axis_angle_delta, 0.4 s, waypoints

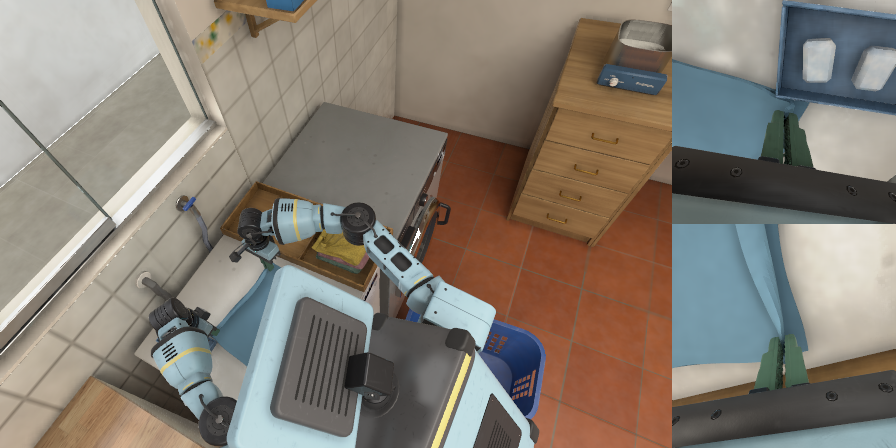R 644 -240 887, -8 8 -99, 99 -8 -8, 5. L 669 16 888, -9 -24 -97, 99 -8 -7, 4. Base. Camera 44 164 2023, 35 -46 -82, -87 -48 -10

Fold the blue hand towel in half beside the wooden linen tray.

right position: 0.6 0.0 -0.8; rotation: -0.07 -1.00 -0.03 1.4; gripper: 0.7
left position: 0.8 -0.1 -0.9; rotation: 0.05 -1.00 0.05 1.3; gripper: 0.5
